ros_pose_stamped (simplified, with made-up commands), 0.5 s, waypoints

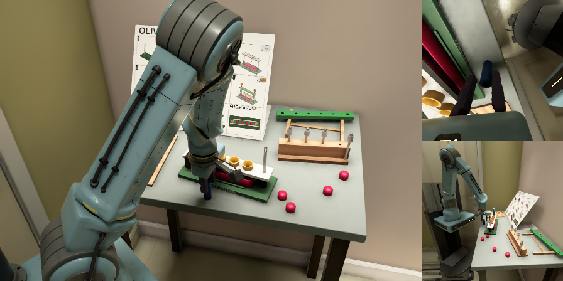R 403 88 48, 0 0 -100, -91 -40 0, 30. Base. Camera -27 -457 736, 50 60 -62, 75 -66 -3
pose: {position: {x: 0.4035, y: 0.0877, z: 0.0482}, orientation: {x: 0.838, y: -0.546, z: 0.000, w: 0.001}}
gripper: {position: 0.0297}
base: {forward: 0.0000, left: 0.0000, turn_left: 0.000}

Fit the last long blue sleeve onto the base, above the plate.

pose: {position: {x: 0.4035, y: 0.0878, z: 0.0485}, orientation: {x: 0.838, y: -0.546, z: 0.005, w: 0.003}}
gripper: {position: 0.0157}
base: {forward: 0.0000, left: -0.0001, turn_left: 0.000}
